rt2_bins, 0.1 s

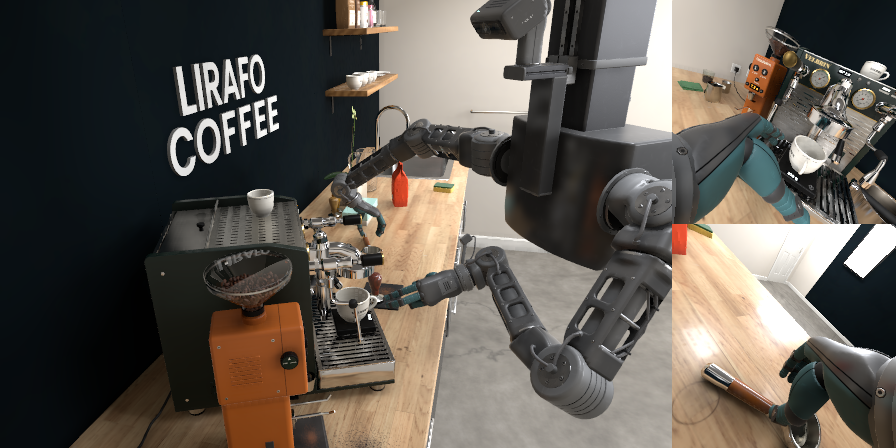R 172 -773 72, 1 1 -100, -98 22 -1, 44, tips 15 18 124, 21 76 125, 4 76 125, -12 77 122. L 346 -136 191, 46 -73 -51, -86 -50 -6, 96, tips 15 13 123, 23 -106 124, 6 -106 126, -10 -40 66. Base. Camera 814 801 800, -28 -88 -38, -95 32 -4

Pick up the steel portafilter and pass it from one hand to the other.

0 129 129 126 128 128 126 139 128 128 128 128 128 128 128 128 128 128 128 128 128 128 128 128 128 128 0 128 128 128 128 128 128 128 128 128 128 128 128 128 128 128
